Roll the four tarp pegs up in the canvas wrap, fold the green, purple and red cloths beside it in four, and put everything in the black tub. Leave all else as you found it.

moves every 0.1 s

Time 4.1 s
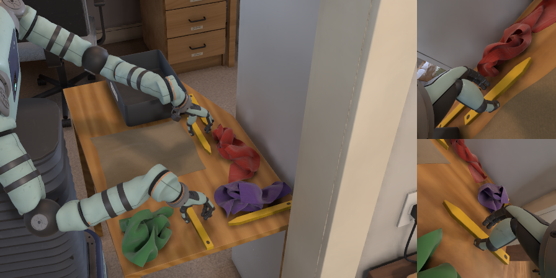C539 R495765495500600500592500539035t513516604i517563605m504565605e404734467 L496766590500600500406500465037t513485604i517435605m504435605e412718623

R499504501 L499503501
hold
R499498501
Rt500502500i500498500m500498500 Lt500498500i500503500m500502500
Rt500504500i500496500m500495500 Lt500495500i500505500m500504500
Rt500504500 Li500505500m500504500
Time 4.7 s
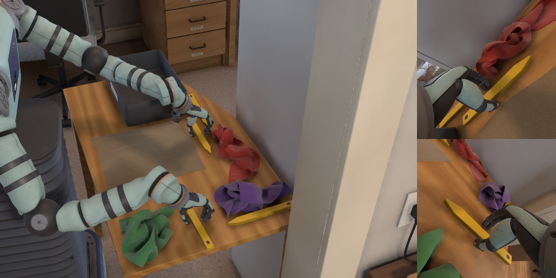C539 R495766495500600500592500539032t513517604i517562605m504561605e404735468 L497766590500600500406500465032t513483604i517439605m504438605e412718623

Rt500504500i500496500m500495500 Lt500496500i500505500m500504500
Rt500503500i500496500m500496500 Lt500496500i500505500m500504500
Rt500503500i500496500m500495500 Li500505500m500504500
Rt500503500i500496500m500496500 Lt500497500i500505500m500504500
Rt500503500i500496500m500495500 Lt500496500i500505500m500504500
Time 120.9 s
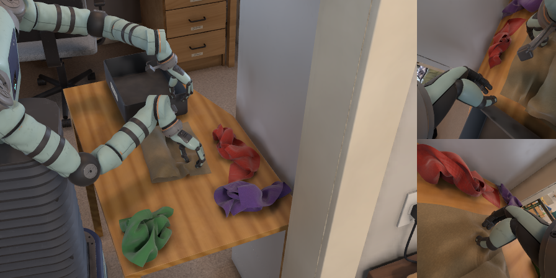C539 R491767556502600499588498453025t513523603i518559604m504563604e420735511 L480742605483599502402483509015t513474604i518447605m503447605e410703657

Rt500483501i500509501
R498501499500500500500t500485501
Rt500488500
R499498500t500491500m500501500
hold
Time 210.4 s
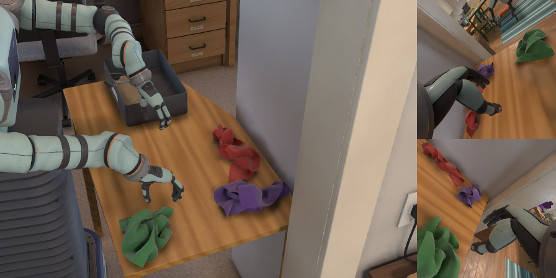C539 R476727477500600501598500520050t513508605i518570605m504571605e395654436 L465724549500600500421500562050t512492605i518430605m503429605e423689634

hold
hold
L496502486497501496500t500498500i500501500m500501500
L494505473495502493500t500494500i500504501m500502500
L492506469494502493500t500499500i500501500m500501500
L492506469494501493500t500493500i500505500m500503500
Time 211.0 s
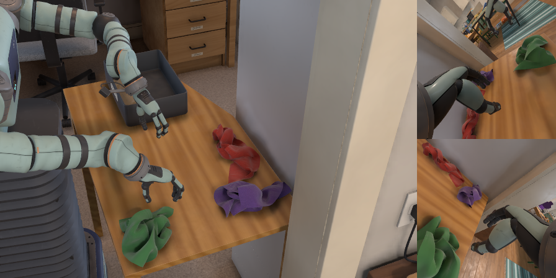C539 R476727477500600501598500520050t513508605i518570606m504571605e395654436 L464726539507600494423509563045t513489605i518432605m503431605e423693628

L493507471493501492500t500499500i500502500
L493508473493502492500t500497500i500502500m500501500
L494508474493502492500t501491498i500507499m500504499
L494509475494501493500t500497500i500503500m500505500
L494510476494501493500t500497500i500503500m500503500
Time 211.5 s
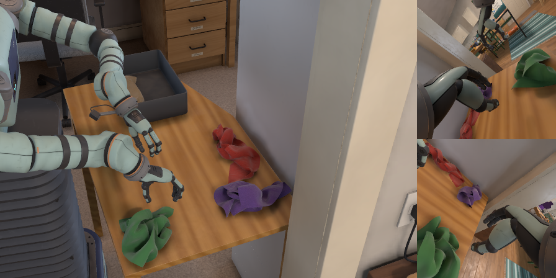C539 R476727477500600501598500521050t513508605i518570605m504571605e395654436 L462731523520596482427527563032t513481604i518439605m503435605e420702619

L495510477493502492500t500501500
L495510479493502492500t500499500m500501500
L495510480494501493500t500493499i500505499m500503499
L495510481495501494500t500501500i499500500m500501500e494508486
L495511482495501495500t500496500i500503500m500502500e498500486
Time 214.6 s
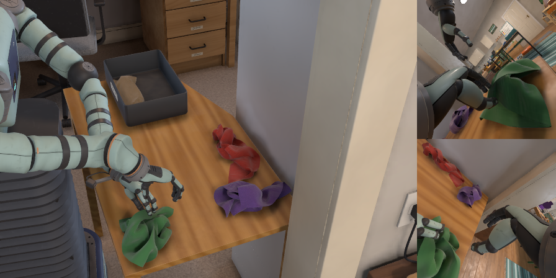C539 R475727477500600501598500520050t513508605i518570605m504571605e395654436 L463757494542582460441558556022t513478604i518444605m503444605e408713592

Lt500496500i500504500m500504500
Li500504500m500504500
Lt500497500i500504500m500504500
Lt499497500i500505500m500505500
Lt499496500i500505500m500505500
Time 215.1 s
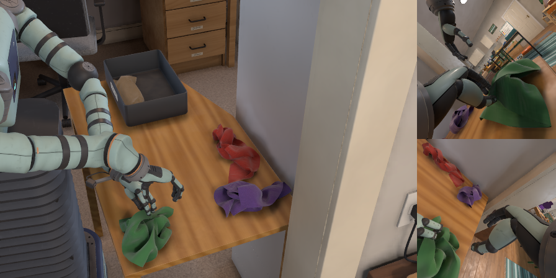C539 R475727477500600501598500521050t513508605i518570605m504571605e395654436 L463757494542582460441558556010t513473604i518450605m503450605e408713592

Lt500496500i500505500m500505500
Lt500496500i500505500m500505500
Lt500496500i500505500m500505500
Lt500496500i500505500m500505500
Lt500496500i500506499m500505500
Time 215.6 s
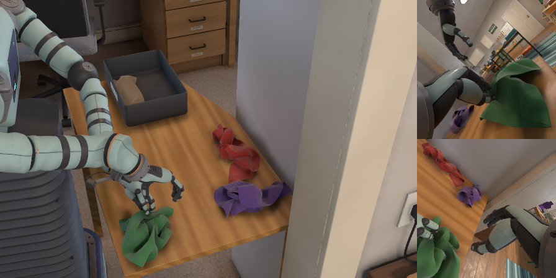C539 R475727477500600501598500521050t513508605i518570605m504571605e395654436 L463757494542582460441558556000t513468605i518456606m503457605e408713592

Lt500495500i500506498m500505500
Lt500494500m500504500
Lt500495499i499504499m500502499
Lt501486495i498509496m501505497
Lt502478491i498515494m501508496
Lt503475489i498517492m501509495
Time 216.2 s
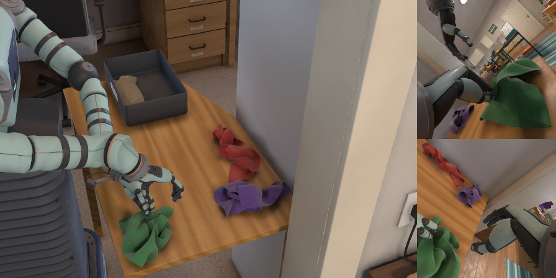C539 R475727477500600501598500521050t513508605i518570605m504571605e395654436 L463757494542582460441558556000t511468605i517458605m503460606e408713592

hold
hold
hold
hold
L497487508
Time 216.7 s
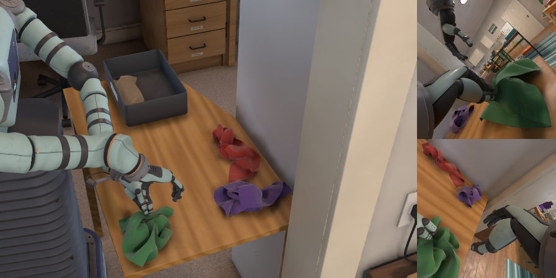C539 R475727477500600501598500521050t513508605i518570605m504571605e395654436 L462757494542582460441557556000t512468605i518459605m506461606e408713592

L496477516e517488523
L496475520e518486526
L496475520e516483523
L496475520501499500500e516479521
L497476521501497501500e513482520
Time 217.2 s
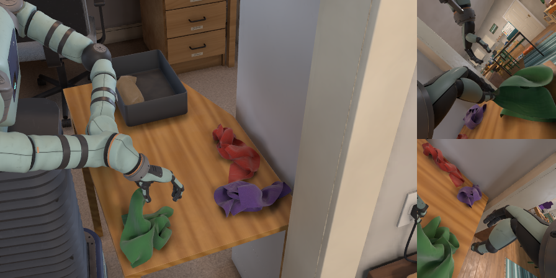C539 R475727477500600501598500521050t513508605i518570605m504571605e395653436 L461744505542582462440557556000t512468605i518459605m506461606e417706606

L498477522501497502500e510486521
L500477524501497501500e509487522
L501477525501497501500e508487522
L502478526501497501500e506487521
L503477526501496501500e505486521
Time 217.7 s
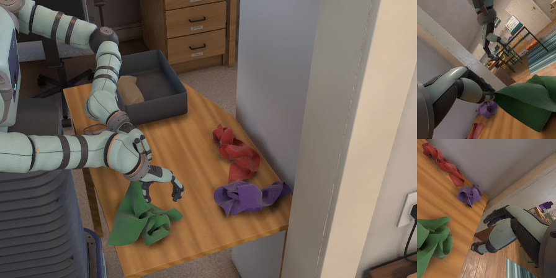C539 R475727477500600501598500521050t513508605i518570605m504571605e395654436 L461733517542584465435555553000t512467605i518459605m506461605e421698619

L503477526501496501500e505485521
L504478525501497501500e503489521
L504478525501497502500e501491520
L503478525501497502500
L503478524501497501500
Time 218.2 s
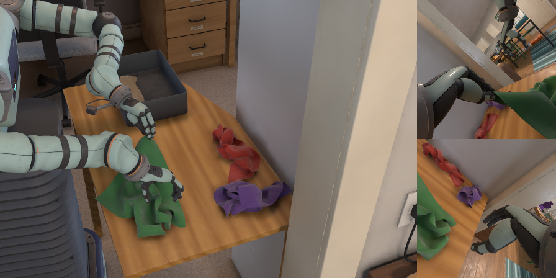C539 R475727477500600501598500521050t513508605i518570605m504571605e395654436 L464721532542586470430552550000t513467605i518459605m506461605e423692631

L503478522501496501500
L501478521501496501500
L500477520501497501500
L500477519501497501500e500482513
L500478518501496501500e500482511
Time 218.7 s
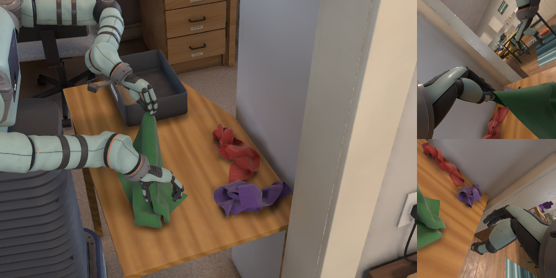C539 R475727477500600501598500520050t513508605i518570605m504571605e395654436 L465709543542587474426549546000t513467605i519459605m506462605e423684639

L500478517500496500500e499484511
L500478517500496500500
L500478517501496501500
L500477516501496501500
L499477516500496500500
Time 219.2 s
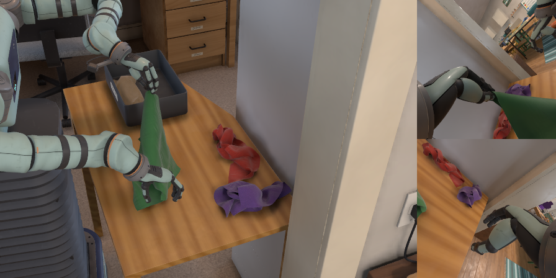C539 R475727477500600501598500521050t513508605i518570605m504571605e394654436 L466698552543588478422548541000t512467605i519459605m506462605e422675645

L499478515500496501500
L499478514500496501500
L499478514501496500500
L499479513501496500500
L499487508
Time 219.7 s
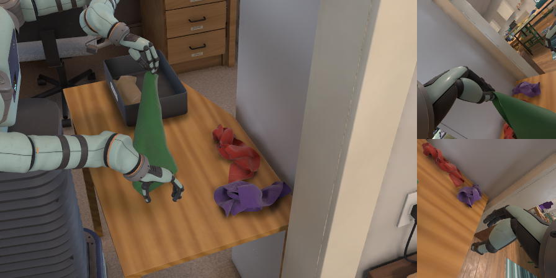C539 R475727477500600501598500521050t513508605i518570605m504571605e394654436 L466688559544588481419547536000t512467605i519459605m506462605e420667650

L498494503
hold
hold
L499499500
hold
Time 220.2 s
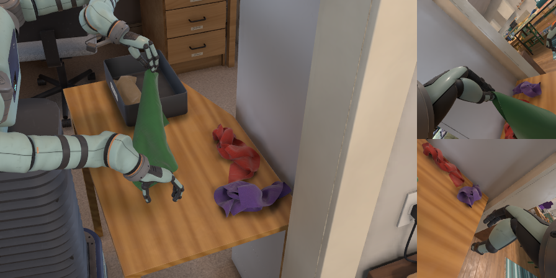C539 R475727477500600501598500521050t513508605i518570605m504571605e394654436 L466687559544588482419547535000t512467605i519459605m506462605e420666650

hold
hold
hold
hold
hold
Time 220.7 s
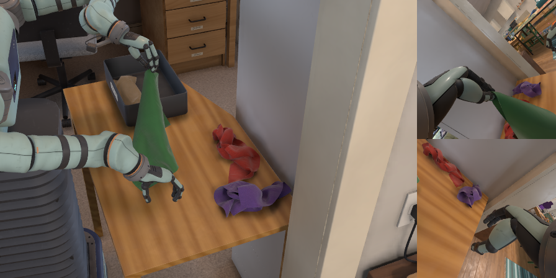C539 R475727477500600501598500520050t513508605i518570605m504571605e394654436 L466687559544588482419547535000t512467605i519459605m506462605e420666650

hold
hold
hold
hold
hold
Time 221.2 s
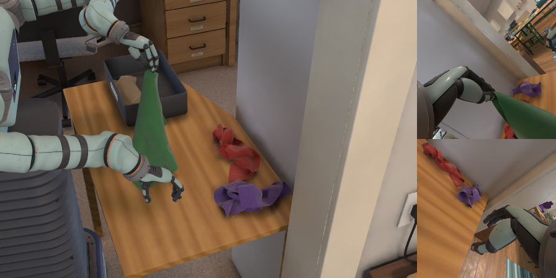C539 R475727477500600501598500520050t513508605i518570605m504571605e394654436 L466687559544588482419547535000t512467605i519459605m506462605e420666650

hold
hold
hold
hold
hold
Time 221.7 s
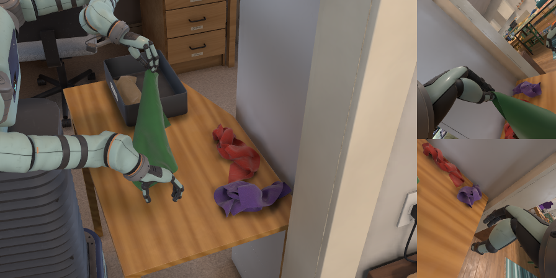C539 R475727477500600501598500520050t513508605i518570605m504571605e394654436 L466687559544588482419547535000t512467605i519459605m506462605e420666650

hold
hold
hold
hold
hold
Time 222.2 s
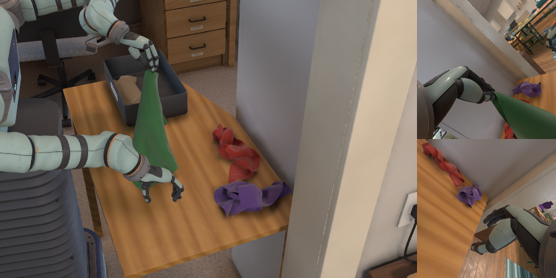C539 R475727477500600501598500520050t513508605i518570605m504571605e394654436 L466687559544588482419547535000t512467605i519459605m506462605e420666650

hold
hold
hold
hold
hold
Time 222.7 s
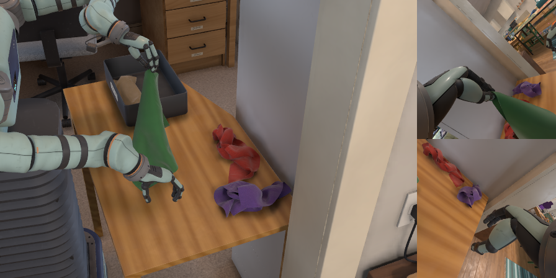C539 R475727477500600501598500520050t513508605i518570605m504571605e394654436 L466687559544588482419547535000t512467605i519459605m506462605e420666650

hold
hold
hold
hold
hold
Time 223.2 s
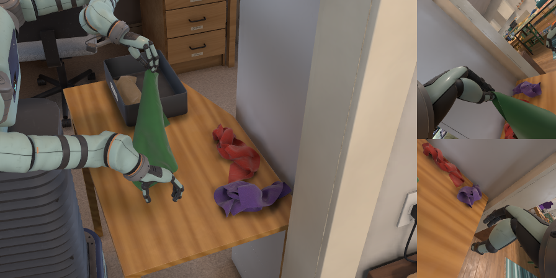C539 R475727477500600501598500520050t513508605i518570605m504571605e394654436 L466687559544588482419547535000t512467605i519459605m506462605e420666650

hold
hold
hold
hold
hold
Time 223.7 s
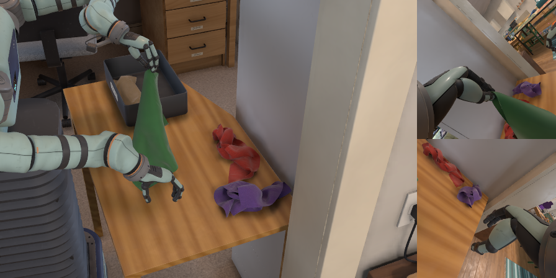C539 R475727477500600501598500520050t513508605i518570605m504571605e394654436 L466687559544588482419547535000t512467605i519459605m506462605e420666650

R496496508501497498500 L499494504500496503500e500491498
R493494514502494496500 L501490507500492505500e500485496
R492494516502492496500 L501489508500491505500e500485495
R493494517502492496500 L500489507500491505500
R493494517502492496500 L501489508501491505500
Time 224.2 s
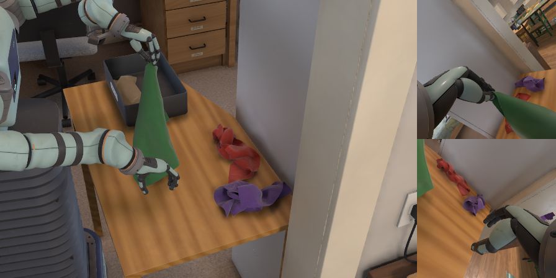C539 R473725484506600504594493532050t513508605i518570605m504571605e393653436 L467683562538592488411540523000t512467605i519459605m505462605e419660648

R493494516502492496500 L502488508501491505500
R492494517503492496500 L501489508500491505500
R492494517503492496500 L501489508500491505500
R492494517502492496500 L501489508501491505500
R493494516502492496500 L501489507501491505500
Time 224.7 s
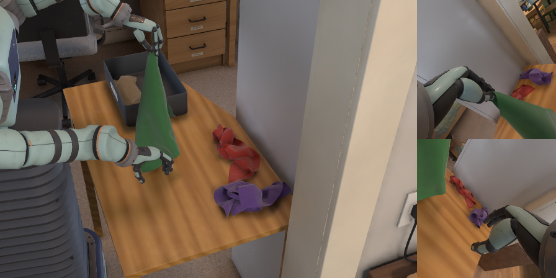C539 R469722493513599510588484546050t513508605i518570605m504571605e392652435 L468677567530595494405530508000t512467605i519459605m505462605e419652645

R493494516503492496500 L501489507500491505500
R493494517503492496500 L501489508500491505500
R493494517502492496500 L501489508500491505500
R493494517502492496500 L501489508500491505500
R492494517503492496500 L501489508501491505500
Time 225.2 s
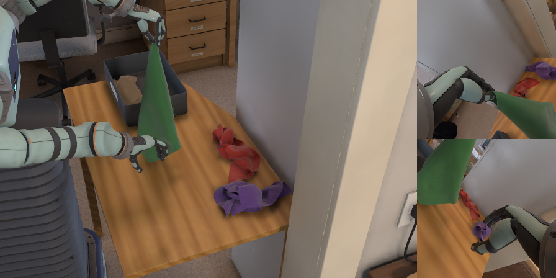C539 R467720502518597516578476558050t513508605i518570605m504571605e392652436 L469672571521598499403521491000t512467605i519459605m505462605e417644642

R492494516503492496500 L501489508501491505500
R493494516503493496500 L501489508500491506500
R493494517502492495500 L501489508500490505500
R493495517502492496500 L501489508501491505500
R493495516502493496500 L501490508500492505500
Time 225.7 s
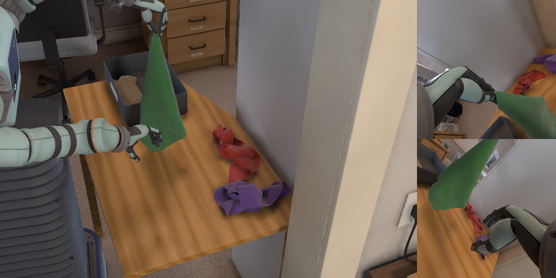C539 R463717511523595524567467567050t513508605i518570605m504571605e393653436 L470667574510599502404510475000t512467605i519459605m505462605e415637637

R495496510 L500493505500495503500
R497498504501498499500
hold
R499499501500500500500
hold
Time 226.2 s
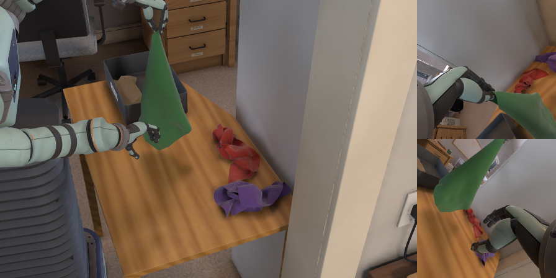C539 R463717512523594525564466568050t513508605i518570605m504571605e393653436 L470666575508600503404509472000t512467605i519459605m505463605e415635636

hold
R498498501
hold
hold
hold
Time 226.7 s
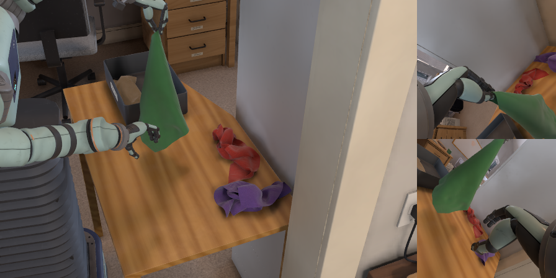C539 R463717512523594525564466568050t513508605i518570605m504571605e393653436 L470667575509600503404509472000t512467605i519459605m505463605e415635636

hold
hold
hold
hold
hold
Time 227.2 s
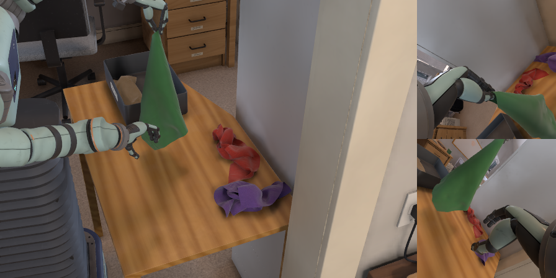C539 R463717512523594525564466568050t513508605i518570605m504571605e393653436 L470667575508600503404509472000t512467605i519459605m505463605e415635636

hold
hold
hold
hold
hold
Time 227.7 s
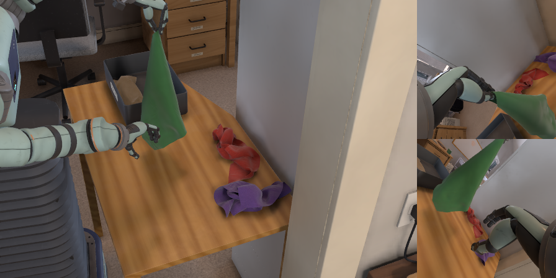C539 R463717512523594525564466568050t513508605i518570605m504571605e393653436 L470667575508600503404509472000t512467605i519459605m505463605e415635636

hold
hold
hold
hold
hold
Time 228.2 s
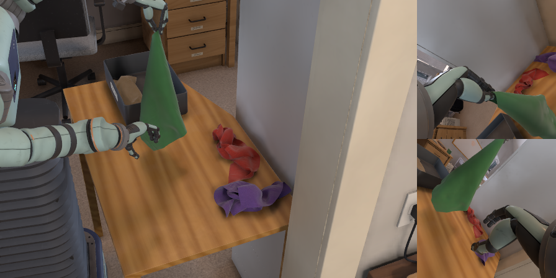C539 R463717512523594525564466568050t513508605i518570605m504571605e393653436 L470667575508600503404509472000t512467605i519459605m505463605e415635636

hold
hold
hold
hold
hold
